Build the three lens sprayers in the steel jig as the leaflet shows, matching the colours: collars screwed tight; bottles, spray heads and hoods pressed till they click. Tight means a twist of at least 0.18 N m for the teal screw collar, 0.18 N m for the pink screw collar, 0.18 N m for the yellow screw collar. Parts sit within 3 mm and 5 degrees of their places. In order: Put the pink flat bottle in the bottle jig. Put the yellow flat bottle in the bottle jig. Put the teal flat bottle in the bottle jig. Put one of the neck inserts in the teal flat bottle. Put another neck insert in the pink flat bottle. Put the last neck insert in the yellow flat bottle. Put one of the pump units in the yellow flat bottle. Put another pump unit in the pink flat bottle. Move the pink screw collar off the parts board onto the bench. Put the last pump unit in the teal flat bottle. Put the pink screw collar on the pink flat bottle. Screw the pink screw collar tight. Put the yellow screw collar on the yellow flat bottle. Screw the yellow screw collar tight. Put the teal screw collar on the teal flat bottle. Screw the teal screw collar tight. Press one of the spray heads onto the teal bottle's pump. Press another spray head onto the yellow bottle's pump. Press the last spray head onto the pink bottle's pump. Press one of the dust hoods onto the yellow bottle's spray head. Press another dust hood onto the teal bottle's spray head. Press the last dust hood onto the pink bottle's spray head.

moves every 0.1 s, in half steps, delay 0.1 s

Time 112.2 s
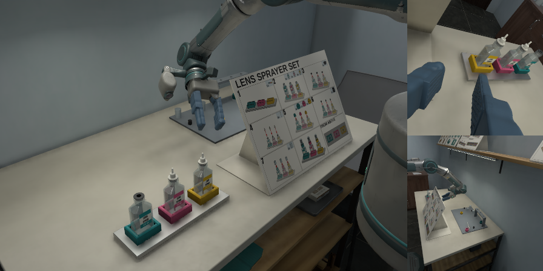C529 R501603452513553416408474469039e548512453

R566514620534486521500
R571512619535484520500
R575512617536482519500
R578512613537482519500
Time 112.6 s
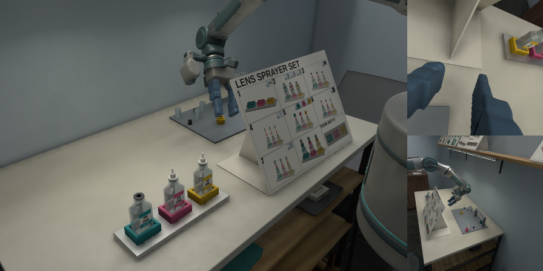C529 R514606476510572432417469455039e557505460

R582512608536482518500
R586510606535480516500
R590510605536480515500
R590510604536480513500
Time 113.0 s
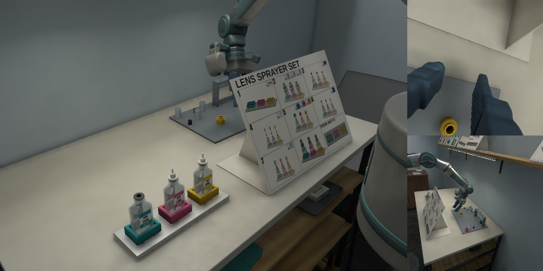C529 R530609499507587452427471438039e567497465

R591510604537480512500
R589510603537478510500
R588508601536478510500
R584506599536480508500
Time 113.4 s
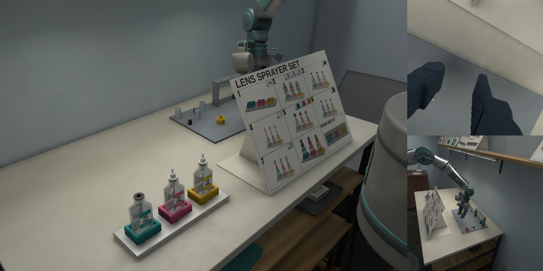C529 R548612521503597475439482423039e579490469

R574506585532482507500
R556504564524486503500
R534502540517492501500
R518500522512496500500
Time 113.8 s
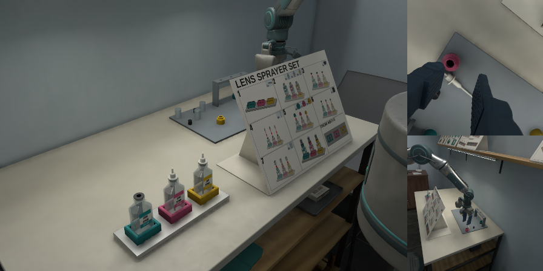C529 R563613538500600495450496414039e588488472

R508498507
hold
R502496499
R499498498
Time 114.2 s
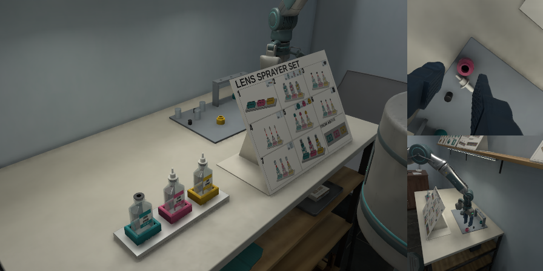C529 R566613542500600500451500413039e589488473

hold
hold
hold
R500496496
R497496495
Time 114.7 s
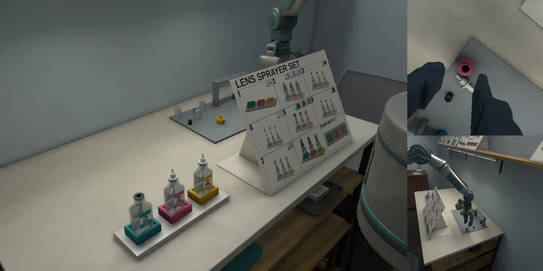C529 R566614542500600500451500413039e589488473

R497496495
hold
hold
R501514497
R503534498
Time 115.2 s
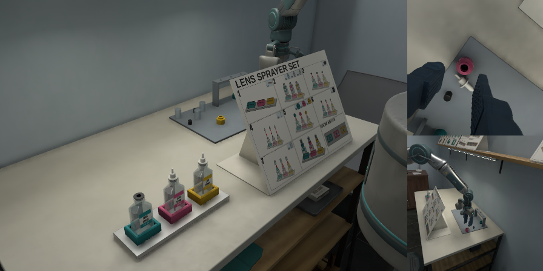C529 R565614541500600500451500413039e589487472

R505552497
R504556495
R502554495
R501546497
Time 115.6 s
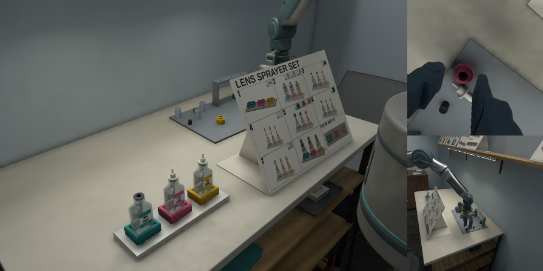C529 R566623541500600499451500413039e589494475

R502530499
R503516501
R501504502
hold
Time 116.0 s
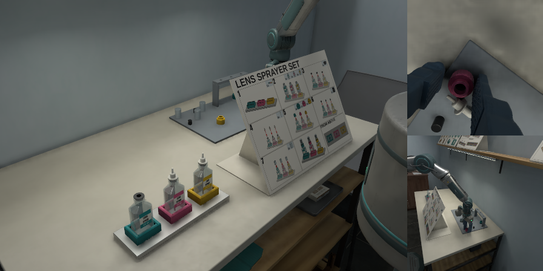C529 R566630542500600500451500413039e589500476

hold
R500496496500498500480
hold
hold
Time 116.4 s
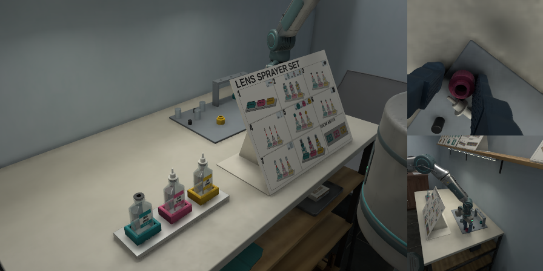C529 R566631542500600500452500412038e589501476

hold
R501498497
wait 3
R505470497
R519450497
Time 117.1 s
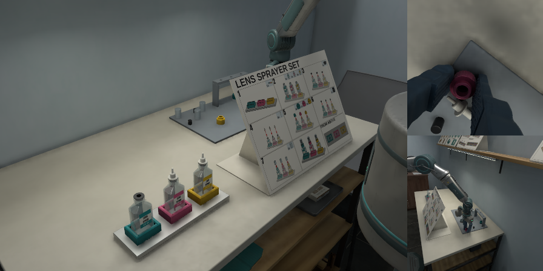C529 R566631542500600500452500412028e589501476

R561458494
R602492489
R617516488
R602522490
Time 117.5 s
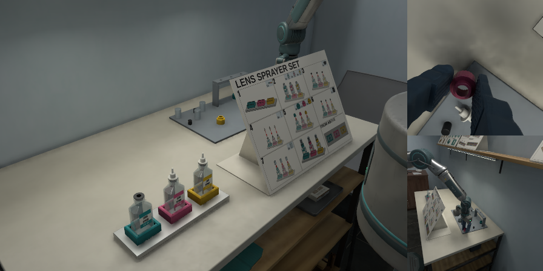C529 R577625541500600500452500412028e595493476

R566522491
R533520493
R511518496
R503516496
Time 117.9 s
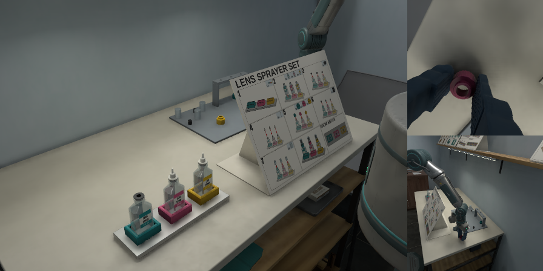C529 R592630540500600500452500412028e603494478

R499510498
R499502498500500500510
R499496498500500500504
R501494497501500502511
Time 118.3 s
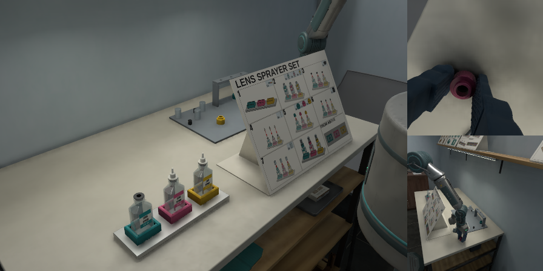C529 R592633540500600500452500412028e603496479

R500484496
R499472494
R497464495
R498464497
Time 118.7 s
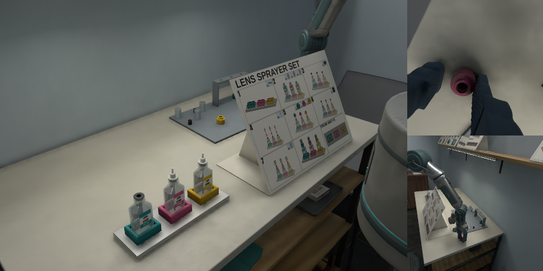C529 R592630540499600500452500412039e604494478

R499472498
R501482497
R501490497
hold
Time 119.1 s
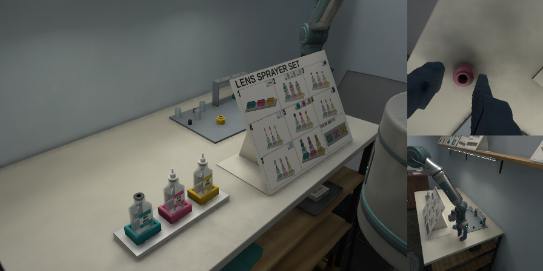C529 R592625540499600500452500412039e604490477

hold
hold
R483490503498482497478
R462482510494460497500
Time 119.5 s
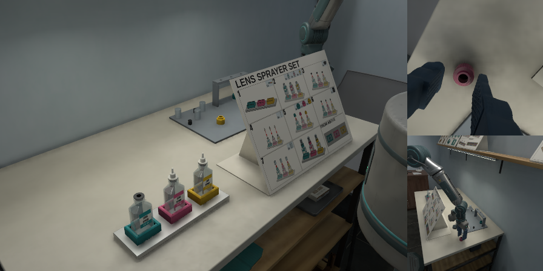C529 R592625540500600500452500412039e604489477

R437474521489434496500
R424470526486416497500
R414466529483408498500
R416466528482410500500
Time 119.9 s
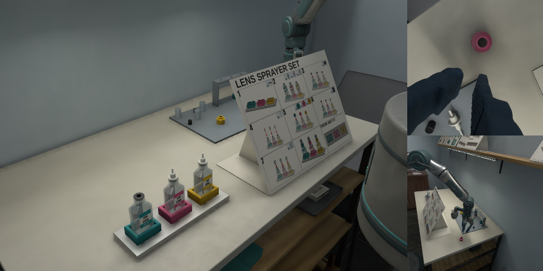C529 R579620544504600492499492400017e597495477

R432472521486426501500
R452480513489446504500
R472486507495468502500
R486492502497484501500
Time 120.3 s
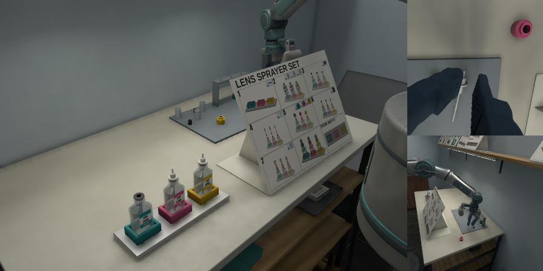C529 R566615549508599485545483412017e589507477

R494494499499494502500
hold
R502498497500500500500
R500498496
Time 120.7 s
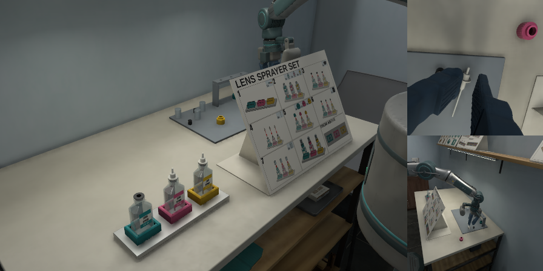C529 R565615549508598485549483415017e588510477

hold
R501508494
R503528490
R505544487500502500500
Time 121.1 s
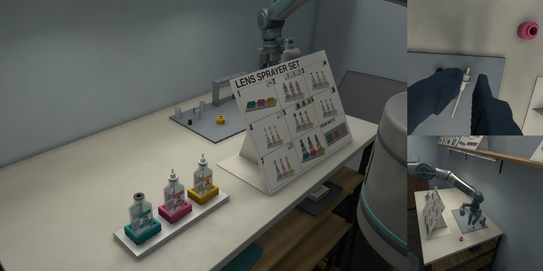C529 R565616549509598485549482415017e587511477

R503546490
R501540494
R501538494
R500532496
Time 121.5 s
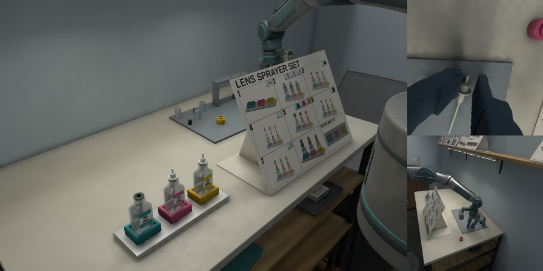C529 R566626548509598484548482414017e587517478

R499524497
R500512500
hold
R502498497
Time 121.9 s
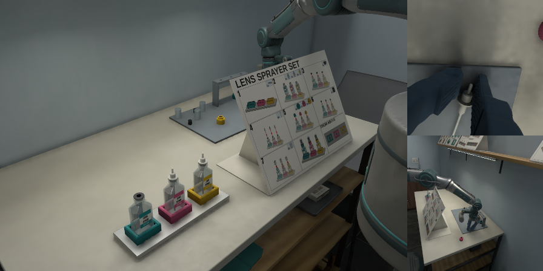C529 R565631548509598484548482414017e587523478

hold
hold
R500496496500500500490
hold
hold
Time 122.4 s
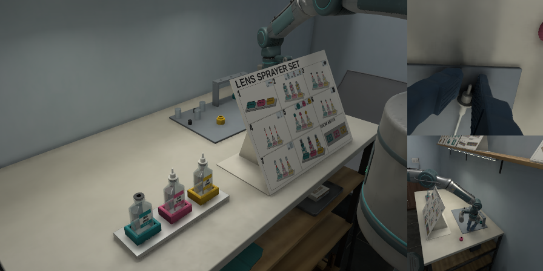C529 R566631548509598484548482414017e587523478

hold
hold
hold
R498472495503500499496
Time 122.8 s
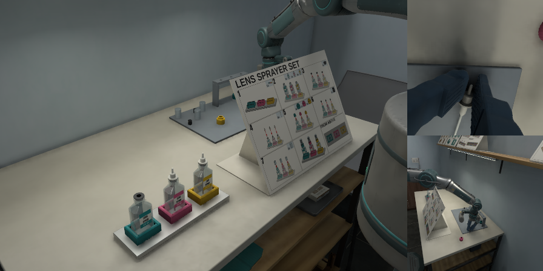C529 R565631548509598484548482414010e587523478

R494446490504498497500
R473430467512494491500
R450436438516492484500
R427444414520496482500
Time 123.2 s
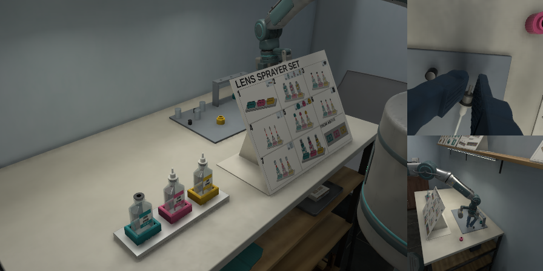C529 R562622544512599490550485415010e585511477

R419454405518504485500
R417462401514514492500
R419462402509522496500
R417464401507526499500
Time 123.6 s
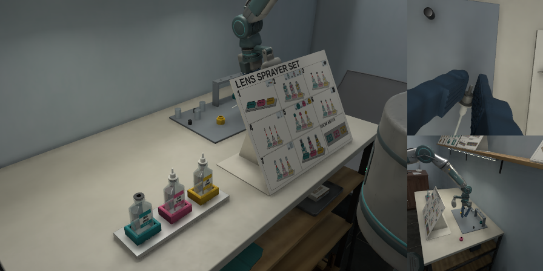C529 R546613526521598501544492411010e572489465

R415464399505528503500
R415464399505530504500
R416464399507530505500
R416466399507530504500
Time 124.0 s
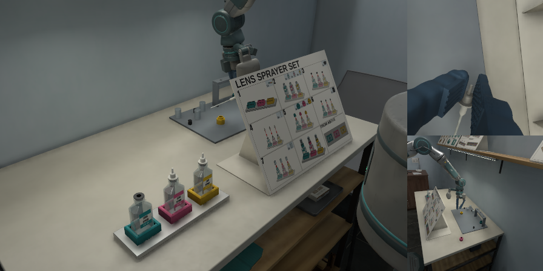C529 R529606506520598502526497403010e562478453

R416466397505528503500
R417466397508520503500
R421468397510510503500
R428468393516498502500
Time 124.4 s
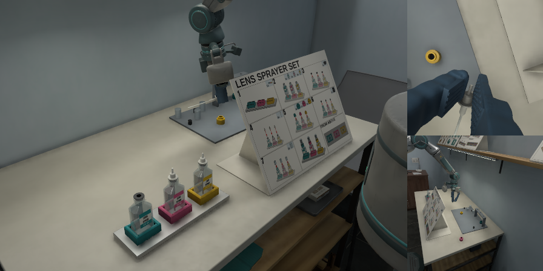C529 R512600485519598505510504401010e554471440

R434468392520486500500
R439468389524470496500
R445468388527458491500
R451468385531446483500
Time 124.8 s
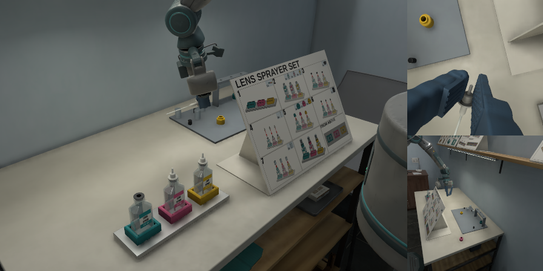C529 R499594463518596523523518404010e546464422

R457470385534440475500
R459470386538438468500
R461470385539442465500
R461468385540450460500
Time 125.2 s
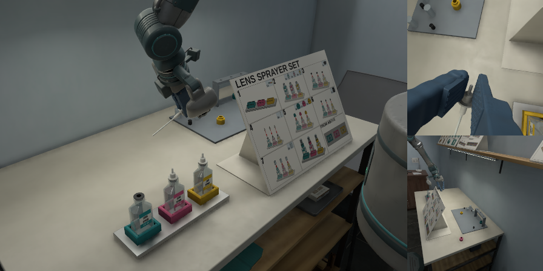C529 R490588440519583553563531429010e539462399

R460468384542458459500
R462468383542464459500
R464468382542470459500
R463468381544476459500
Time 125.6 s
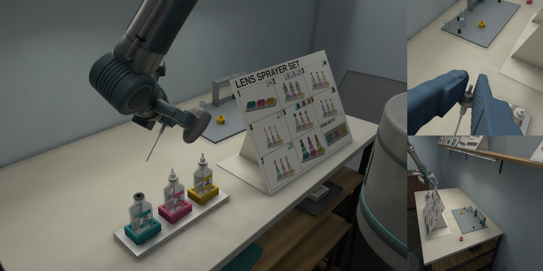C529 R481582416519558579588526460010e532471375

R461470382545482460500
R462470384544486462500
R466470391541488465500
R476476415533492471500
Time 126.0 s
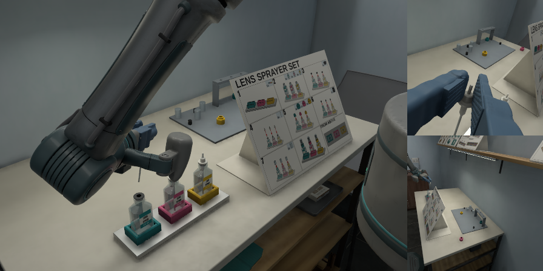C529 R473576392520527594597509477010e527491354

R484482440525496479500
R492488468516498486500
R497494484
R502496498504500497500
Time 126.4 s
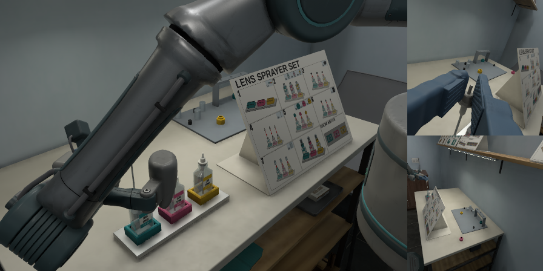C529 R469573380519509598598499481010e526508344

R504498499
hold
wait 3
R504496502
R506496506
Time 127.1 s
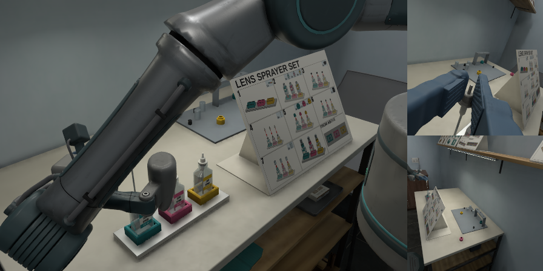C529 R469573380519509598598499481010e526509344

hold
hold
hold
R507510507
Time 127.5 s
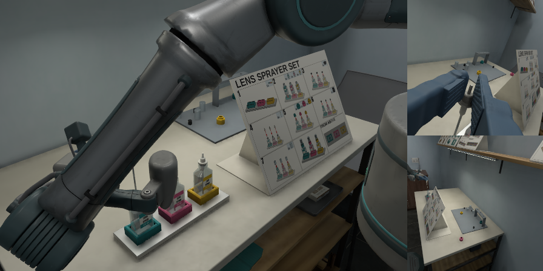C529 R469573380519509598598499481010e526508344

R511524515500498502500
R509538513
R507546505
R504558499498500500500
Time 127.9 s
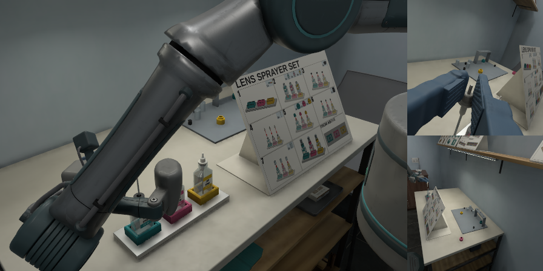C529 R470579382518509598598500482010e525510345

R504564501
R504560501
R504552501
R504538499
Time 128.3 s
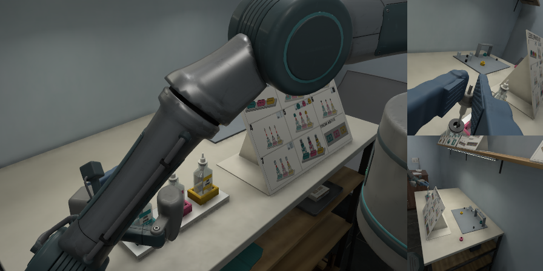C529 R470592382518509598598499482010e525521345

R504528499
R502522500
R502524502
R504518501
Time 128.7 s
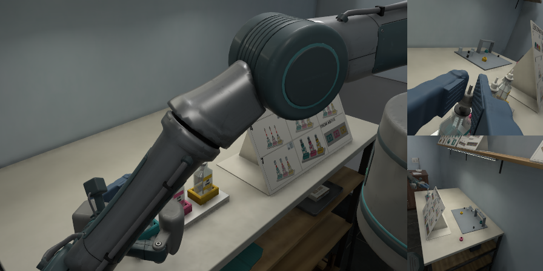C529 R470598382518509598598499482010e525529345

R504512501
hold
hold
hold
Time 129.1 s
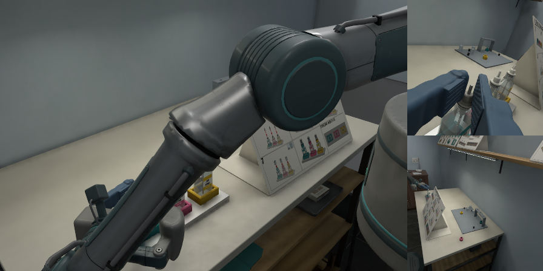C529 R470601382518509598598499482010e525532345

R504498499500500500510
R504498499500500500509
hold
hold
R504496501
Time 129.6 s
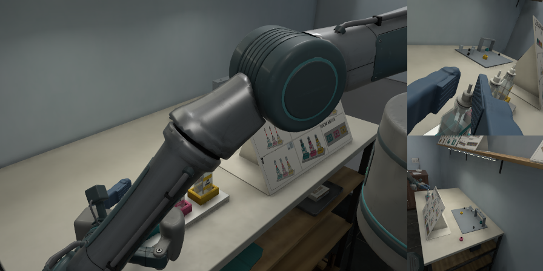C529 R470601382518509598598499482019e525532345

R506494501
R505490489
R500486468
R502478466495500505519
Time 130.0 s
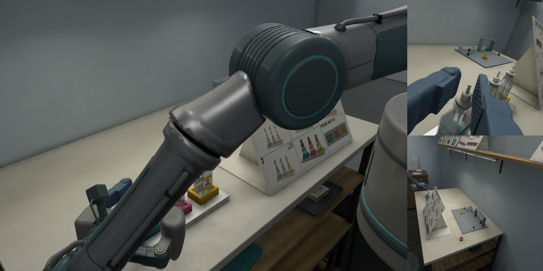C529 R471601382518509598598499482019e525532345

R512466484486500512500
R526460527473502516500
R540464571460502514500
R549472603449504508500
